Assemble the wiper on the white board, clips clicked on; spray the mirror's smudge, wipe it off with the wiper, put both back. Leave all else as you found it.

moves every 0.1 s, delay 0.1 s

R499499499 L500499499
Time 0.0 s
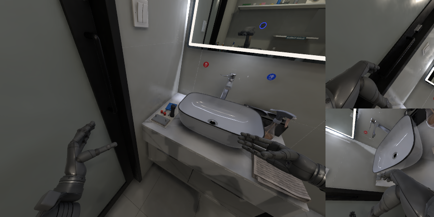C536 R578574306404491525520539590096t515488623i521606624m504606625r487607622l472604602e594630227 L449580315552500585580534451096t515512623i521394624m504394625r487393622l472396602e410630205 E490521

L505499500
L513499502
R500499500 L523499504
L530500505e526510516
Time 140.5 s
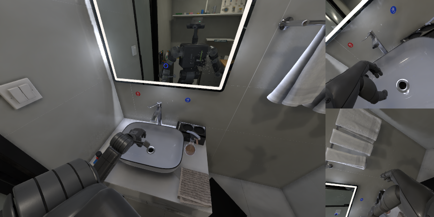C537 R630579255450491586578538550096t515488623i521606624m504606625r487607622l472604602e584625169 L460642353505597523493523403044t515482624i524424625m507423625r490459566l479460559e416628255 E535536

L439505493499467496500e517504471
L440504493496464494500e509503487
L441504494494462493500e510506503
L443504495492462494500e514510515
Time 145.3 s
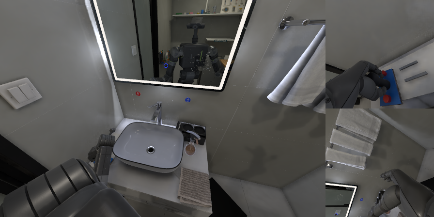C537 R630579255450491586578538550096t515488623i521606624m504606625r487607622l472604602e584625169 L399669344500600500600500494022t515472625i524435625m506434626r490459566l478460559e436637266 E535536

Lt500496499i500502500m500503499
Lt501486496i499506498m500508497r500500498l500500498
Lt502477492i498510496m499512495r500500497
L500498500m499510496l501500497
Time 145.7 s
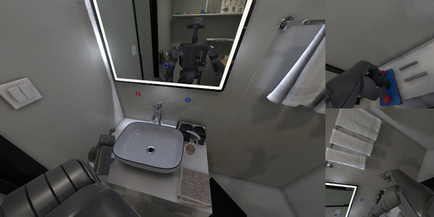C537 R630579255450491586578538550096t515488623i521606624m504606625r487607622l472604602e584625169 L399669344500600500600500494019t515470624i524437625m506436625r490460565l478460558e436637266 E535536

L500490500t502483495i499507498m500508498r500500497
L500480501i499508498m500508497r500500497l501499498
L501466502501500500500l501499498e492497507
L502454503502501501500t501483494i499509497m500509496r500499497l500500498e490496510
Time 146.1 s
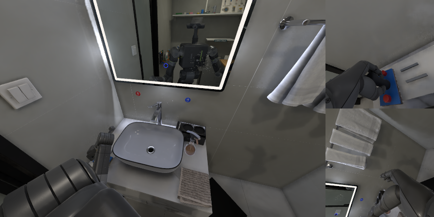C537 R630579255450491586578538550096t515488623i521606624m504606625r487607622l472604602e584625169 L399662344500600500600500494019t515469624i524437625m506436625r490460561l479460555e435636267 E535536

L505444506506503503500t502480493i498510496m500510496l500500498e489496512
L509440510510505504500t502478492i498511496m500511495r500499497l500500498e490496512
L514440516515508506500t502476491i498511496r500499497l500499498e493497510
L519444521519511508500l500499498e497498507
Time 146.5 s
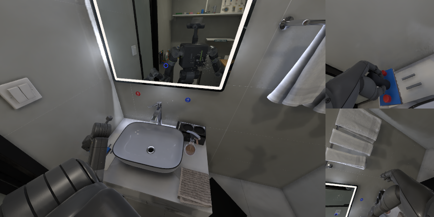C537 R630579255450491586578538550096t515488623i521606624m504606625r487607622l472604602e584625169 L402637348494599515599508487018t515469624i523437625m507436625r490459557l478459552e431635272 E535536

L527450525522513508500r500499498e501500503
L533455528525515506500e503501500
L537460529526516505500e506503497
L539464529526515505500e507503496
